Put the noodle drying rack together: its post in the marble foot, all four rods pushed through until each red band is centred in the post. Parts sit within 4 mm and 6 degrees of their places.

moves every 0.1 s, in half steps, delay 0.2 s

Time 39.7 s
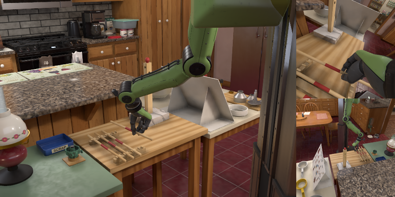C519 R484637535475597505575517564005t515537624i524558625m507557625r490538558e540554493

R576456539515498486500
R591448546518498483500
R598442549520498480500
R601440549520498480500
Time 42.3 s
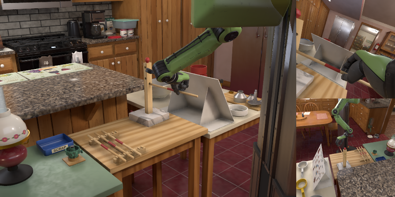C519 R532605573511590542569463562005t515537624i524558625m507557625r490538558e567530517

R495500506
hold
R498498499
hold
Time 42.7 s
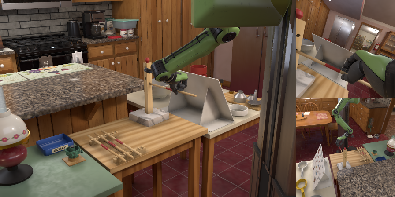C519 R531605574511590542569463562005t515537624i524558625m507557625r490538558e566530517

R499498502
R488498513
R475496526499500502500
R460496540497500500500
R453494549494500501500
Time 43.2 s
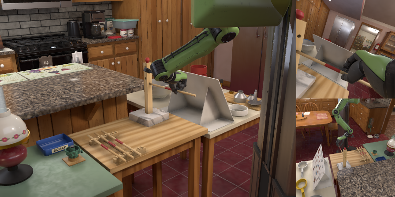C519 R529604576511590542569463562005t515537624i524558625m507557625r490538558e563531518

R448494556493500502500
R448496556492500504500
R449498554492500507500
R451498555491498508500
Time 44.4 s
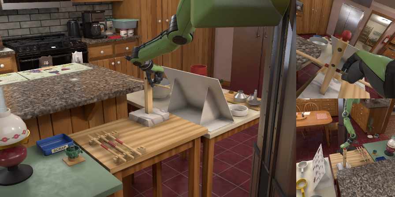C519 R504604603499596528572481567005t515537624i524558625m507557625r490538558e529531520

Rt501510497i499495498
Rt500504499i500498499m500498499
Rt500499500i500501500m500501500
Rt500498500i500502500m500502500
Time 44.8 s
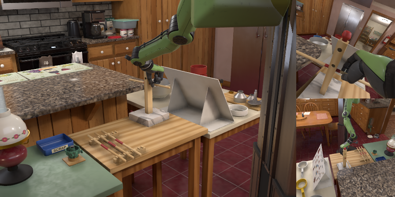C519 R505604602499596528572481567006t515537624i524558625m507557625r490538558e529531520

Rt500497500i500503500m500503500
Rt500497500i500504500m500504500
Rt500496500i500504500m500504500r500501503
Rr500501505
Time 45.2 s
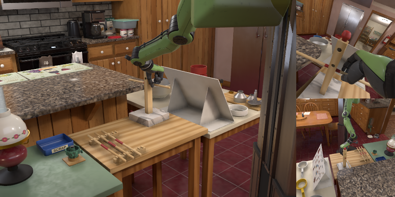C519 R505604602499596528572481567011t515534625i524560625m507560625r490538558e529531520

Rt500498500
Rr500501504
Rr500501503
hold
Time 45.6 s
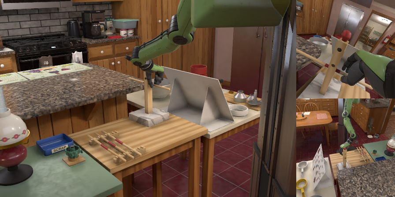C519 R505604602499596528572481567018t515531624i524564625m507563625r490539564e529531520

hold
R498486496502500497500
R498466489505502494500
R493456470507506490500
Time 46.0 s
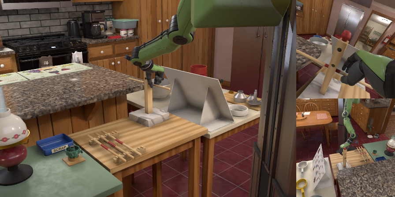C519 R505604602499596528572481567018t515531624i524564625m507563625r490540566e530531520

R484458445506506492500
R471480416501506496500
R459508392495506504500
R452536381490506510500
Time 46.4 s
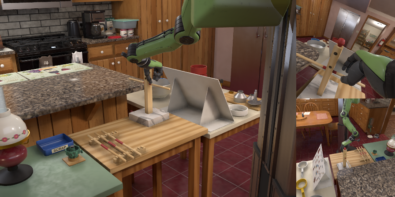C519 R501596592506595532573474563018t515531624i524564625m507563625r490540566e537532520

R449554384486502515500
R450564390484500518500
R451570393483500520500
R451570393482500521500
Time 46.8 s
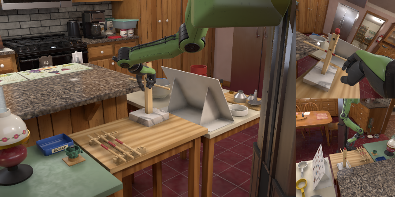C519 R492603571499597526576484563018t515531624i524564625m507563625r490540566e538541511

R450572390482498521500
R453570389480498520500
R457572390480500520500
R462572404482500521500
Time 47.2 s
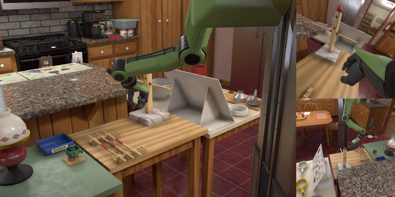C519 R482618548484598513577504564018t515531624i524564625m507563625r490540566e536550500

R467574420484500518500
R479568449489500514500
R490558477493500510500
R496536495496500505500
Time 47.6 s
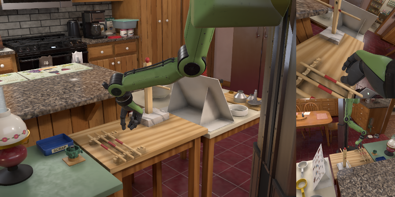C519 R474633529471596501575522562018t515531625i524564625m507563625r490540566e533555490

R498516499
hold
hold
R501498498
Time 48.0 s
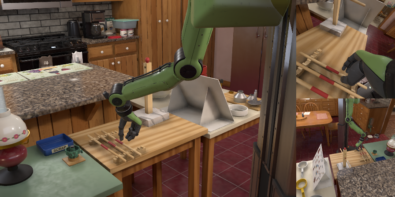C519 R473640527468595499574526562018t515531625i524564625m507563625r490540566e531555488

hold
R502504501
R500516503499498502500
R500524500498498503500
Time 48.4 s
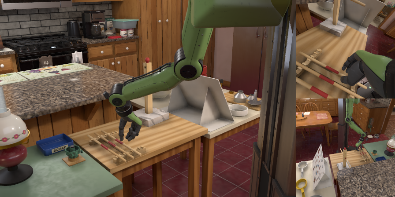C519 R473640527468595499574526562018t515531625i524564625m507563625r490540566e531555488

R500526500
R500524500498500503500
R500522500
R503518500
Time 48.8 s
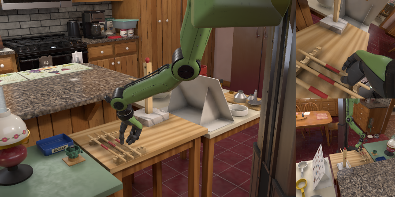C519 R473645527466594497573528562018t515531625i524564625m507563625r490540566e529555488

R500508500
R500502500
hold
hold
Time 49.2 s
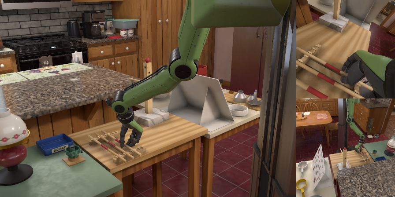C519 R473647527466594496573529562018t515531625i524564625m507563625r490540566e527555487

Rt500505500i500495500m500495500
hold
Rt500505500i500495500m500495500
Rt500505500i500495500m500495500
Rt500501500i500495500m500495500
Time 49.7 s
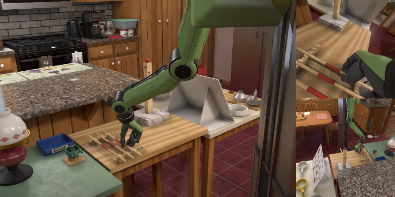C519 R473647528466594497573529562008t515535625i524559626m507558625r490540566e527555487

Rt500503499i499499500m499499500
Rt501508497i499498498m499498498r500500499
Rt501513496i499496498m499497498r500500497
Rt501513496i499495498m500495497
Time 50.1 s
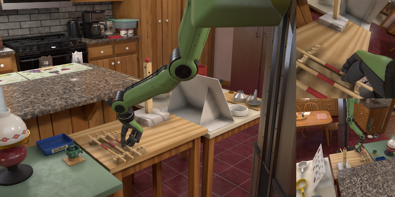C519 R473647528466594497573529562007t515536625i524558626m506557626r490540566e527555487

Ri499494498r500500497
Rr500500497
hold
Rr500500497
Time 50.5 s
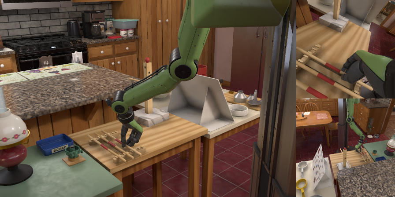C519 R473647528466594497573529562005t515537624i524558625m507557625r490540561e527555487

Rr500498499
Rr500498499
hold
hold
hold
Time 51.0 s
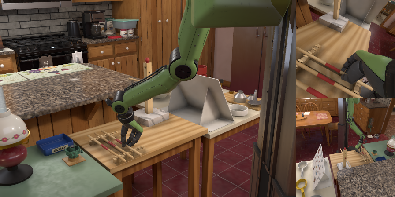C519 R473647528466594497573529562005t515537624i524557625m507557625r490538559e527555487

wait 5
R500482500
R502462501504500498500
R512446507506500495500
R522446511506500492500
R516466509505500494500
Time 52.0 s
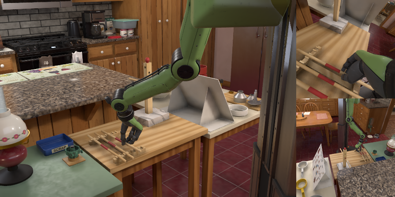C519 R474642528467594498573527562005t515537624i524557625m507557625r490538559e532555489

R505488504
hold
hold
hold
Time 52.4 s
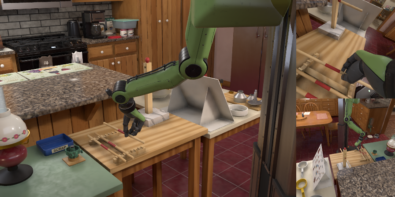C519 R476636529470595501574522563005t515537624i524557625m507557625r490538559e535555490

hold
R516488509502500497500
R534474521506498492500
R556460532511498488500
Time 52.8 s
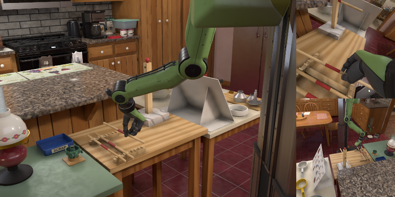C519 R477635530471596502575521563005t515537624i524557625m507557625r490538559e536555491

R574448538515498484500
R588438546517498480500
R593434550521498478500
R595430549522498477500
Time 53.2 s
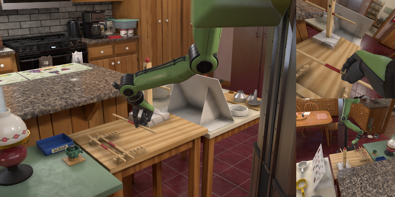C519 R495623540484598513575504566005t515537624i524557625m507557625r490538559e548551498

R595428549522498477500
R594428548524498475500
R594428548525498474500
R593428550525496474500
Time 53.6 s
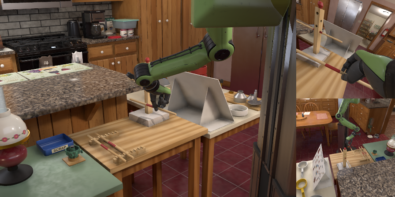C519 R513610549498596527573483566005t515537624i524557625m507557625r490538559e562541508

R590428550526496475500
R579434547525496476500
R563442545521498478500
R532462544515500484500
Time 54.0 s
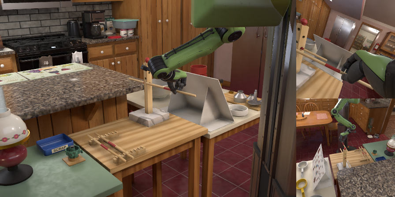C519 R532595559513589544566459563005t515537624i524557625m507557625r490538559e571526518

R500480540507500490500
R483492532502500497500
R479496524
R484498518
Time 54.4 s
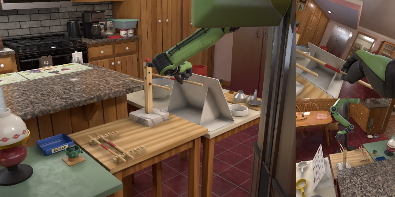C519 R535590568520584550562449560005t515537624i524557625m507557625r490538559e570522522

R490498513
hold
R497500500
hold
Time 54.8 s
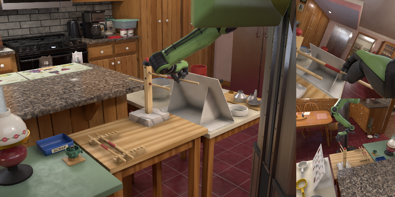C519 R533590571520584550562450560005t515537624i524557625m507557625r490538559e568523522

hold
R500502503502502501500
R501504506
R498502506
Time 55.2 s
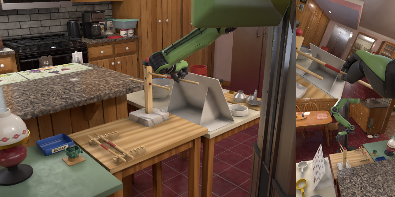C519 R532590571520584550562450560005t515537624i524557625m507557625r490538559e568523522

R494500508500500500500
R491500508
R491500508
hold
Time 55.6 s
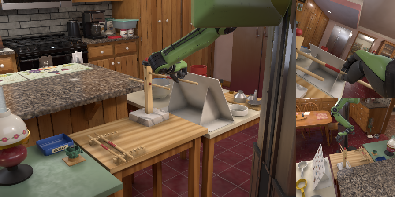C519 R531590573520584550563450560005t515537624i524557625m507557625r490538559e567523522

R499500502502500501500
hold
hold
R487496510498500499500
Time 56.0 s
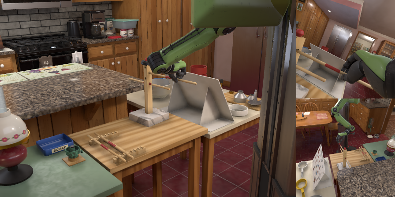C519 R531591574519585550563451559005t515537624i524557625m507557625r490538559e566524522

R474496525
R460494540496500499500
R454494548494500501500
R450494553493500502500
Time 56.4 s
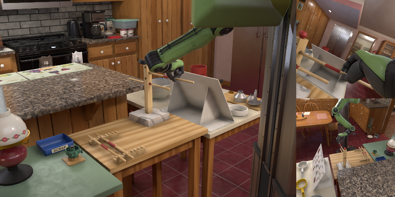C519 R526590578520585548563451560005t515537624i524557625m507557625r490538559e562525522

R450496553492500504500
R452498554492500507500
R452498554491500508500
R452500554492500511500
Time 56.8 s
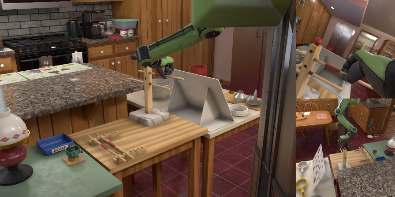C519 R516589590518589543565457563005t515537624i524557625m507557625r490538559e551527523

R453500549490498513500
R462502541492498511500
R473500530494500508500
R486500515496500505500
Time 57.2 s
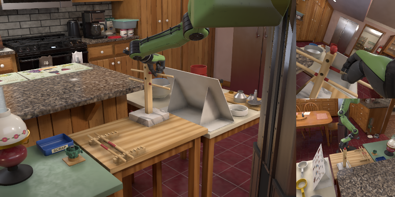C519 R506590600510593536568467566005t515537624i524557625m507557625r490538559e540528523

hold
hold
hold
R500498500t501506498i499497499m500497499
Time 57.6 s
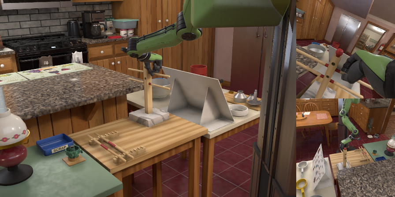C519 R504590602509593535568469566005t515537624i524557625m507557625r490538559e537528523

Rt501500500i500500501m500499500
Rt500499500i500502500m500502500
Rt500498500i500503500m500503500
Rt500497500i500504500m500504500
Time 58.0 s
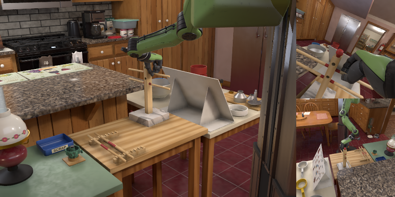C519 R504590602508593535568469566008t515535625i524558626m507558625r490538559e537528523

Rt500495500i500504500m500504500r500500502
Rr500501504
Rr500501505
Rr500502504
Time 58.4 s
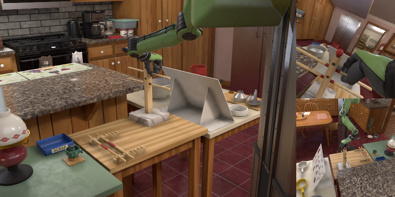C519 R504590602508593535568469566017t515531625i524563626m507563625r490538561e537528523

Rr500501503
hold
hold
R498488496501500498500
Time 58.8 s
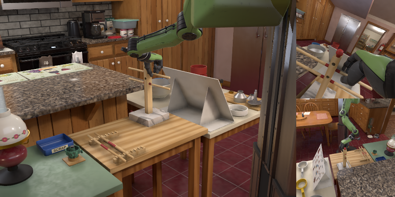C519 R504590602508593535568469566018t515530625i524563626m507563625r490540565e537528523

R497470488504502495500
R490460470505504494500
R481462446504506495500
R470482420498506499500
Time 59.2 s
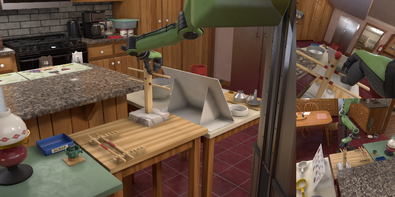C519 R503585599511592537568466565018t515530625i524563626m507563625r490540566e539527524

R460512397492506507500
R454542388488506513500
R449558391484504518500
R447568397483502520500
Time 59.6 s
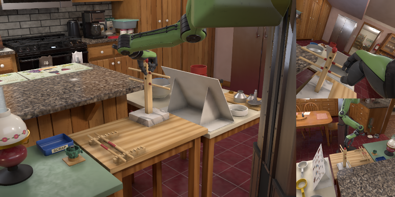C519 R496586580509594533572471563018t515530625i524563626m507563625r490540566e540532520

R447576400482500521500
R448578403480500523500
R449578404480500523500
R451578403480500523500
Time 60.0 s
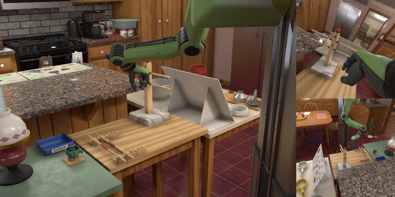C519 R484601559495598521576490565018t515530625i524563626m507563625r490540566e537543509

R453578399480500523500
R456578399480502523500
R456580402480502523500
R459582412482500521500
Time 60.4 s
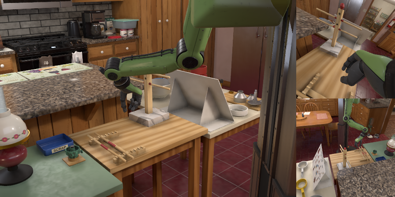C519 R473619535477597506576514564018t515530625i524563626m507563625r490540566e534551497

R466582429484500518500
R478574453489500514500
R488562479493500510500
R498542493496500505500
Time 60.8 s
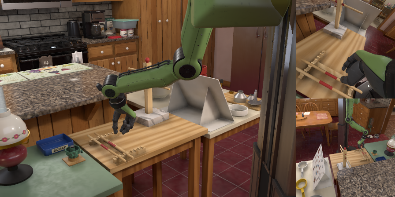C519 R466634523466594497574528562018t515530625i524563626m507563625r490540566e530555487

R501518498
R500504500
hold
hold
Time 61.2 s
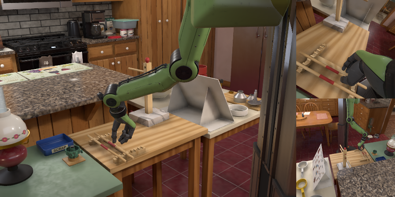C519 R466639522464593495573531561018t515530625i524563626m507563625r490540566e528556486

R499512502499500502500
R499524502498500503500
R500528500
R503526500498500503500
R500522500
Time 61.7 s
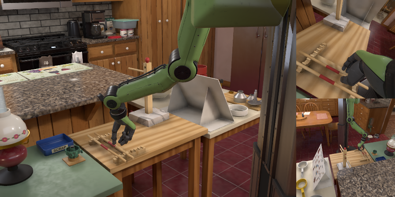C519 R466643522463593495573532561018t515530625i524563626m507563625r490540566e526556485

R500518500
R500510500499500502500
hold
hold
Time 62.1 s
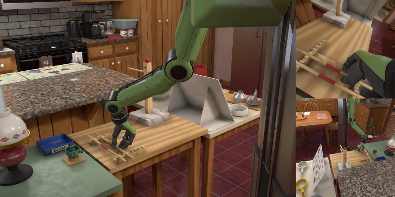C519 R466647522462592494572534560018t515530625i524563626m507563625r490540566e523555485

hold
Rt500506500i500494500m499495500
R500500500
Rt500506500i500494500m500495500
Rt500505500i500494500m500495500
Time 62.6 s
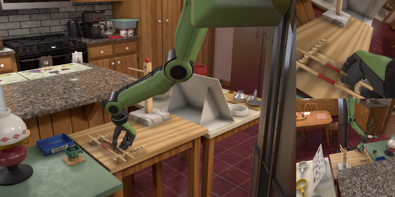C519 R466647522462592494572534560010t515534625i524559626m506560625r490540566e524555485

Rt500500499i499498500m500495500
Rt500504499i499497499m500499500
Rt501509497i499496498m500498498r500501499
Rt501514496i499494498m500497498r500500497
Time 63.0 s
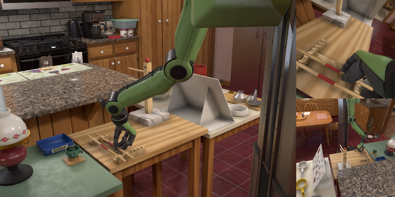C519 R466647522462592494572534560007t515534625i524557626m506556626r490540566e524555485

Rt501514495i499493497m500495497r500500497
Rt501513496r500500497
Rt501512496r500500497
Rr500500497
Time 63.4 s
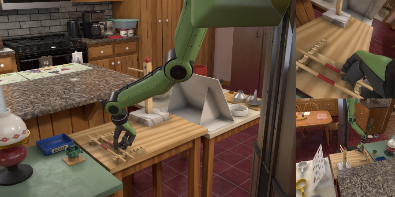C519 R466647522462592494572534560005t515537624i524557626m507557625r490540563e524555485

hold
Ri498494498r500498499
Rr500498499
Rr500498499
